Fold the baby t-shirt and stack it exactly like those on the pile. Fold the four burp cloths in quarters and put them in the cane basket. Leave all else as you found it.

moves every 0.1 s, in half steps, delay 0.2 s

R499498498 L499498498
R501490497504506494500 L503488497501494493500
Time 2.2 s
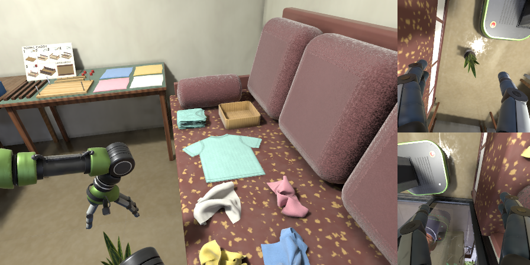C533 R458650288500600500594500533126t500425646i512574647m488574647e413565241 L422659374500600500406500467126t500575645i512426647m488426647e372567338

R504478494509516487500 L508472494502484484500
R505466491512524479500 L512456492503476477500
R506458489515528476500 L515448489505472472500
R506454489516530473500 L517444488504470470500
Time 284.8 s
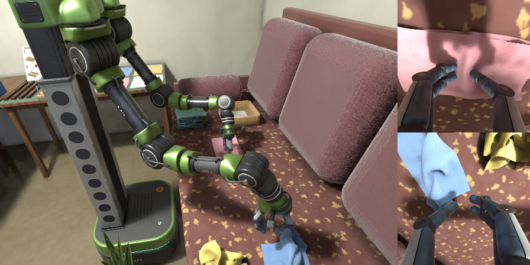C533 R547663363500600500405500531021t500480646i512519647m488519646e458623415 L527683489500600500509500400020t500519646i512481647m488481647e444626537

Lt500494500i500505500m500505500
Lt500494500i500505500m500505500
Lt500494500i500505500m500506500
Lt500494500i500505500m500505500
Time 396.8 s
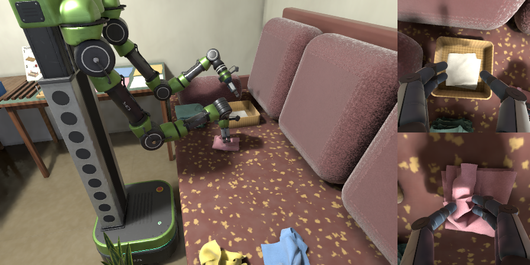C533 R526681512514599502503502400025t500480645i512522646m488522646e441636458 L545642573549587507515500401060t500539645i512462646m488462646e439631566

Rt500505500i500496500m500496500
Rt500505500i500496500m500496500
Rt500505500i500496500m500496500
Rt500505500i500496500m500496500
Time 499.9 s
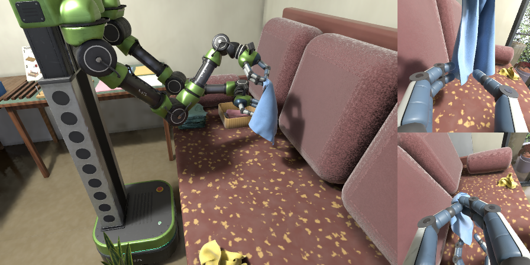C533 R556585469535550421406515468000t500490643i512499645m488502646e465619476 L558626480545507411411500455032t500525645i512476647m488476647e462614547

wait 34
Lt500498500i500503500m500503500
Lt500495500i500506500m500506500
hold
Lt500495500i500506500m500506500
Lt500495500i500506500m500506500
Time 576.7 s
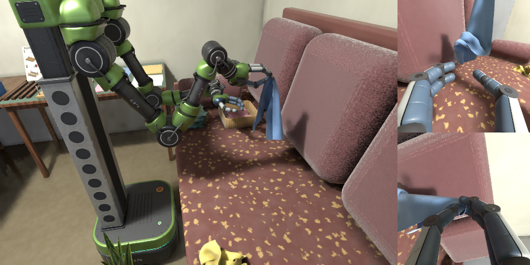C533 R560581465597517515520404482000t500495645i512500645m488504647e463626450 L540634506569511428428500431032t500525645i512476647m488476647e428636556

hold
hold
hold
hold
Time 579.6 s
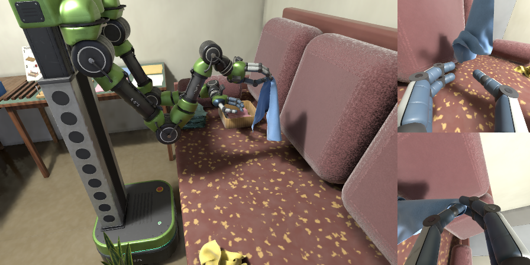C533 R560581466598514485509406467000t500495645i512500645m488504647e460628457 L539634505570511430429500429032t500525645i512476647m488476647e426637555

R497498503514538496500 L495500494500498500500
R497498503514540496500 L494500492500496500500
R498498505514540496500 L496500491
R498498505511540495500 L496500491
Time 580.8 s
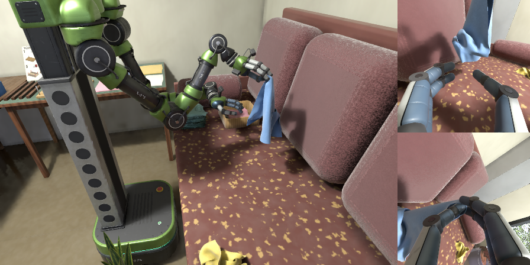C533 R559581467568518429473416453000t500495645i512501646m488504647e466620473 L538635501573511433433500426032t500525645i512476647m488476647e423638554

R499498503512540497500 L496498491
R499498503511536495500 L496498491500496500500
R498496501507526497500
R498496501505514498500
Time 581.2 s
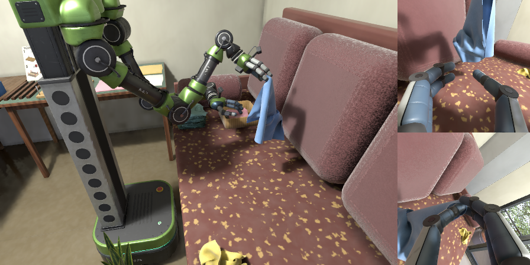C533 R559581467551522417461420455000t500495645i512501646m488504647e470614477 L538635499574511434433500425032t500525645i512476647m488476647e422638553

hold
hold
hold
hold
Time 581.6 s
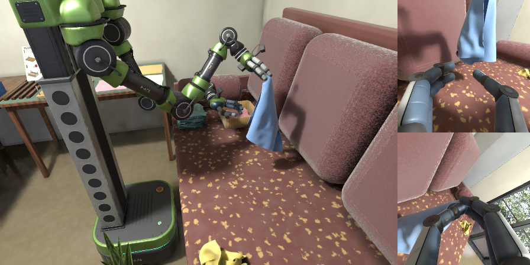C533 R559581467544524413457421456000t500495645i512501646m488504647e471613478 L538635499575511435434500425032t500525645i512476647m488476647e421638553

hold
L497498499
hold
hold
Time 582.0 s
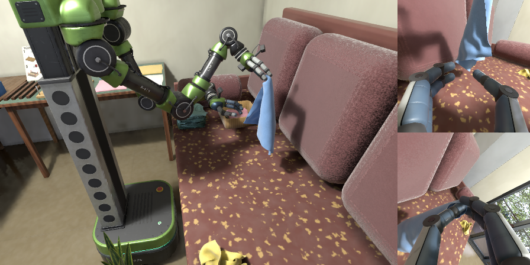C533 R559581467544524414456421456000t500495645i512501646m488504647e472612478 L538635499575511435434500425032t500525645i512476647m488476647e421638553

hold
hold
hold
hold
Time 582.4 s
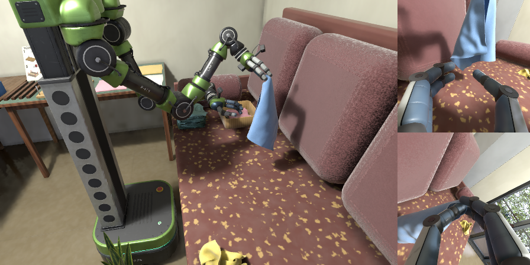C533 R559581467544524414457422456000t500495645i512501646m488504647e472612478 L537635499575511435434500425032t500525645i512476647m488476647e421638553

hold
hold
hold
hold
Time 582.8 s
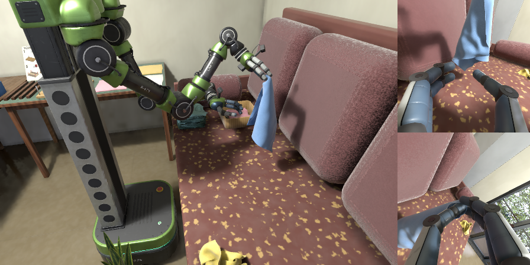C533 R559581467544524414457421456000t500495645i512501646m488504647e472612478 L537635499575511435434500425032t500525645i512476647m488476647e421638553

hold
hold
hold
hold
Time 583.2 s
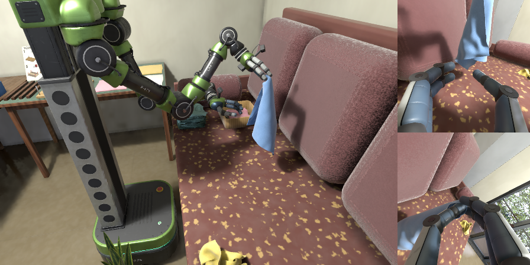C533 R559581467544524414457421456000t500495645i512501646m488504647e472612478 L537635499575511435434500425032t500525645i512476647m488476647e421638553

hold
hold
hold
hold
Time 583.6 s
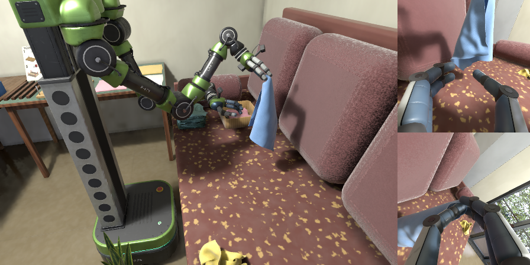C533 R559581467544524414457421456000t500495645i512501646m488504647e472612478 L537635499575511435434500425032t500525645i512476647m488476647e421638553

hold
hold
hold
hold
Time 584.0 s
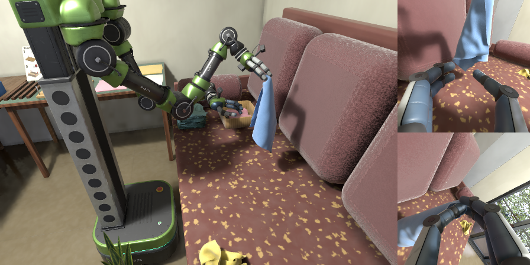C533 R559581467544524414457421456000t500495645i512501646m488504647e472612478 L537635499575511435434500425032t500525645i512476647m488476647e421638553

hold
hold
hold
hold
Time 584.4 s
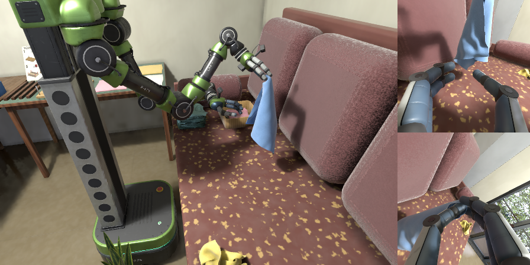C533 R559581467544524414457421456000t500495645i512501646m488504647e472612478 L537635499575511435434500425032t500525645i512476647m488476647e421638553

hold
hold
hold
hold
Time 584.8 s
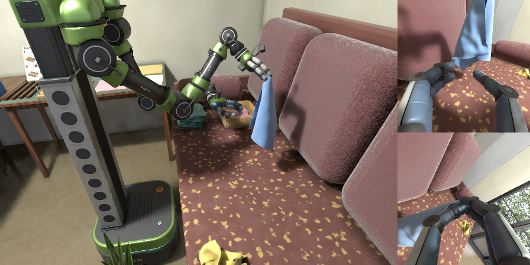C533 R559581467544524414457421456000t500495645i512501646m488504647e472612478 L537635499575511435434500425032t500525645i512476647m488476647e421638553

hold
hold
hold
hold
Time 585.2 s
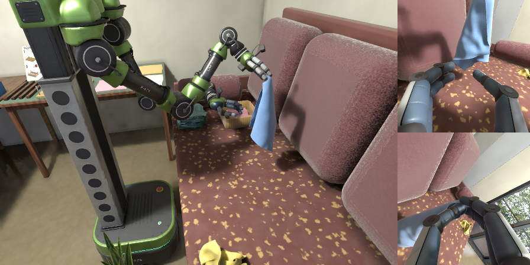C533 R559581467544524414457421456000t500495645i512501646m488504647e472612478 L537635499575511435434500425032t500525645i512476647m488476647e421638553

hold
hold
hold
hold
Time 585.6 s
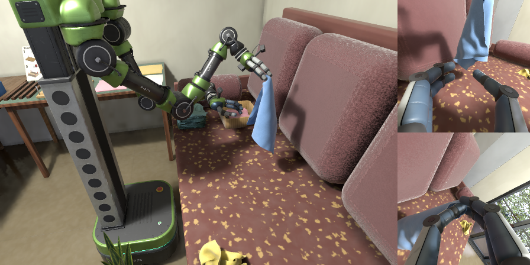C533 R559581467544524414457421456000t500495645i512501646m488504647e472612478 L537635499575511435434500425032t500525645i512476647m488476647e421638553

hold
hold
hold
hold
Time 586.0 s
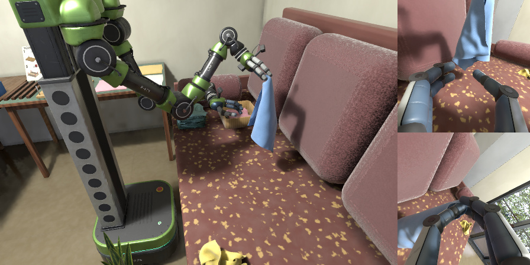C533 R559581467544524414457421456000t500495645i512501646m488504647e472612478 L537635499575511435434500425032t500525645i512476647m488476647e421638553

hold
hold
hold
hold
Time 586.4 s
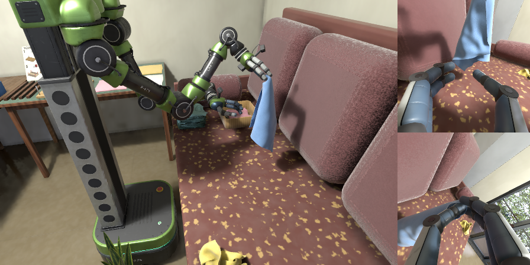C533 R559581467544524414457421456000t500495645i512501646m488504647e472612478 L537635499575511435434500425032t500525645i512476647m488476647e421638553

hold
hold
hold
hold
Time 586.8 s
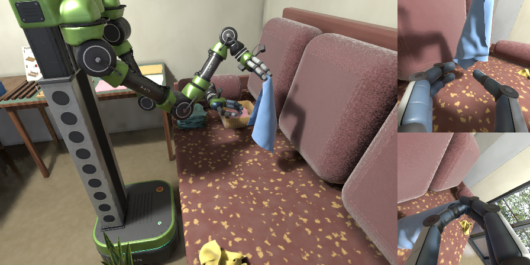C533 R559581467544524414457421456000t500495645i512501646m488504647e472612478 L537635499575511435434500425032t500525645i512476647m488476647e421638553

hold
hold
hold
hold
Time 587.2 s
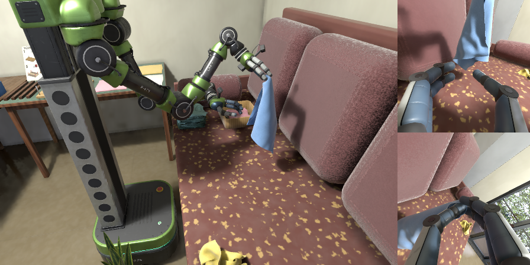C533 R559581467544524414457421456000t500495645i512501646m488504647e472612478 L537635499575511435434500425032t500525645i512476647m488476647e421638553

hold
hold
hold
R499500498508506488500 L497498493499496498500
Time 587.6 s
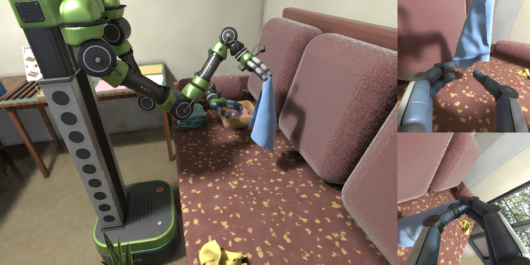C533 R559581467544524414457421456000t500495645i512501646m488504647e472612478 L537635499575511435434500425032t500525645i512476647m488476647e421638553

R500498500516510477500 L494498487499492498500
R500498500523514468500 L492498482499488498500
R500498500525514462500 L491496480501486497500
R502498499527516462500 L490496478501484497500
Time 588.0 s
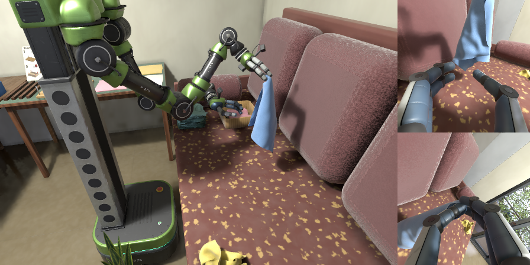C533 R559581467543525413450427454000t500495645i512501646m488504647e471613478 L537635498577510437436500423032t500525645i512476647m488476647e419639553

R502498499527516462500 L491496480499484498500
R502498499527516462500 L491496480499484498500
R502498499527514462500 L491496480499484498500
R502498499526514460500 L491496480499486498500
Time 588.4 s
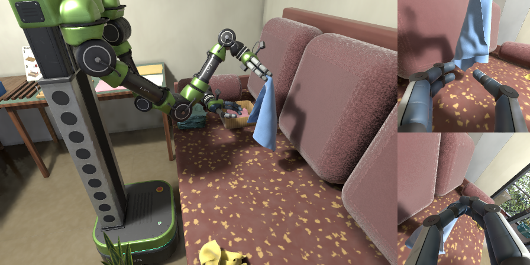C533 R560581467541529413434444450000t500495645i512501646m488504647e470614477 L536634495581510443442501418032t500525645i512476647m488476647e416640552

R500498500526514460500 L491496480500486500500
R500498500525516462500 L491496480499486498500
R500498500525516462500 L491496480499484498500
R502498499527516462500 L491498480499484498500
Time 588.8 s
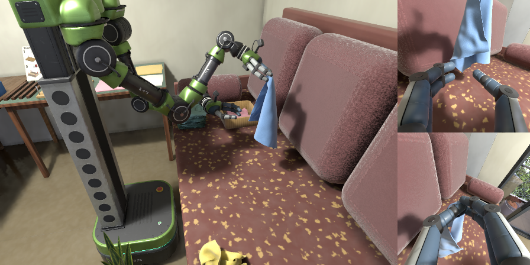C533 R560581467540533415418471450000t500495645i512501646m488504647e468616476 L535634491586509450450501413032t500525645i512476647m488476647e411640551

R502498499527516462500 L491496480499484498500
R502498499527516462500 L491494480499486498500
R500498500525516462500t500524485 L491496480499486498500
R501498502525514462500 L491496480499486498500
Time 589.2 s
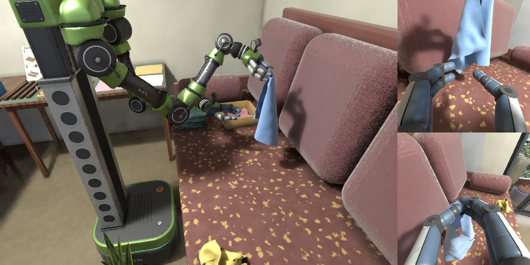C533 R561581467540537416410496456000t500496645i512501646m488504647e467618476 L534633488591508458458501409032t500525645i512476647m488476647e408641551

R501498502523514463500 L492496482499486498500
R500498500518510472500 L493496485
L495496494500494500500
hold
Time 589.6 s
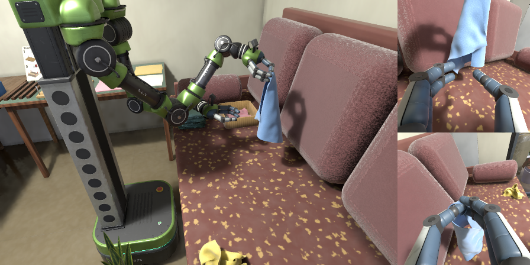C533 R561581467541540418409517463000t500496645i512501646m488504647e466618475 L533633486593508465464501407032t500525645i512476647m488476647e407641551

L497498499
hold
hold
hold
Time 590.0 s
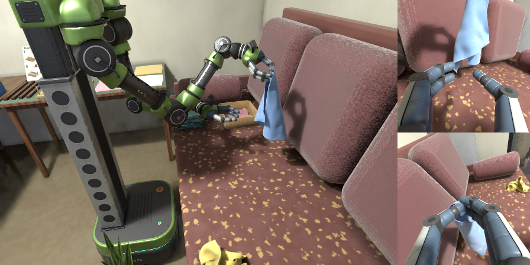C533 R562581467542541419409525466000t500496645i512501646m488504647e465619475 L533633485594508467467500406032t500525645i512476647m488476647e406641551

hold
hold
hold
hold
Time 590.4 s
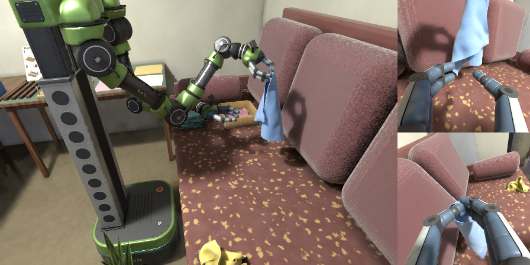C533 R562581467542540419409525466000t500496645i512501646m488504647e465619475 L533633485594508467467500406032t500525645i512476647m488476647e406641551

hold
hold
hold
hold
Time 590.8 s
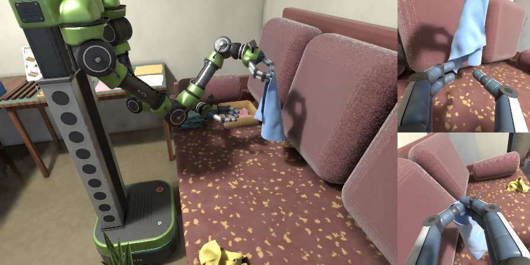C533 R562581467541540419409525466000t500496645i512501646m488504647e465619475 L533633485594508467467500406032t500525645i512476647m488476647e406641551

hold
hold
hold
hold
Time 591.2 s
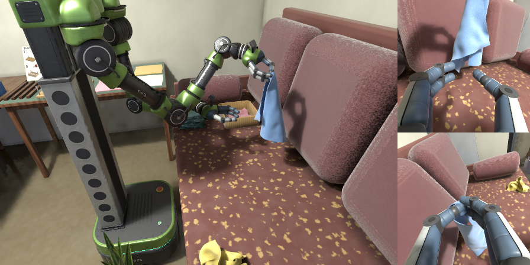C533 R562581467541540419409525466000t500496645i512501646m488504647e465619475 L533633485594508467467500406032t500525645i512476647m488476647e406641551

hold
hold
hold
hold
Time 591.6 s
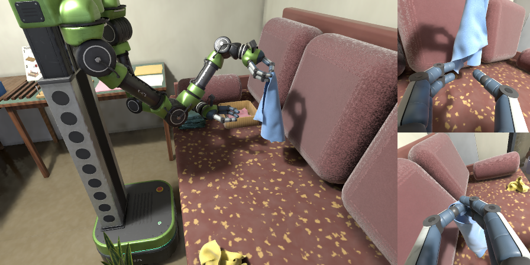C533 R562581467541540419409525466000t500496645i512501646m488504647e465619475 L533633485594508467467500406032t500525645i512476647m488476647e406641551

hold
hold
hold
hold
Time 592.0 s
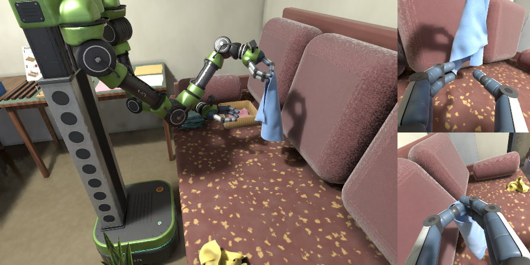C533 R562581467541540419409525466000t500496645i512501646m488504647e465619475 L533633485594508467467500406032t500525645i512476647m488476647e406641551

hold
hold
hold
hold
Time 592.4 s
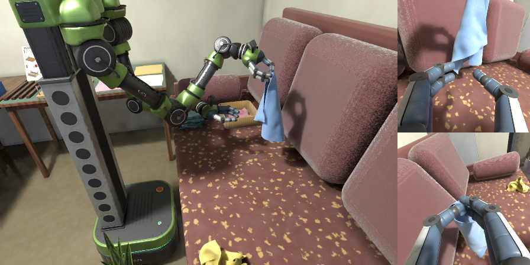C533 R562581467541540419409525466000t500496645i512501646m488504647e465619475 L533633485594508467467500406032t500525645i512476647m488476647e406641551

hold
hold
hold
hold
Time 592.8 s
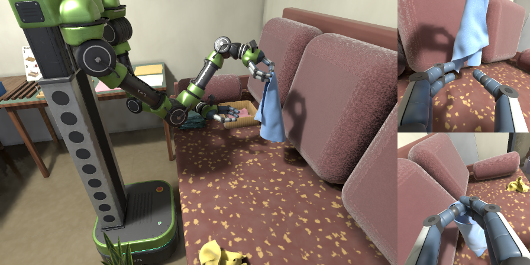C533 R562581467541540419409525466000t500496645i512501646m488504647e465619475 L533633485594508467467500406032t500525645i512476647m488476647e406641551

hold
hold
hold
hold
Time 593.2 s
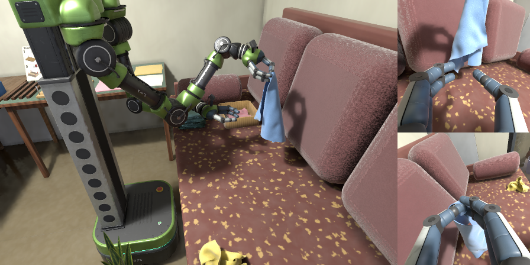C533 R562581467541540419409525466000t500496645i512501646m488504647e465619475 L533633485594508467467500406032t500525645i512476647m488476647e406641551

hold
hold
hold
hold
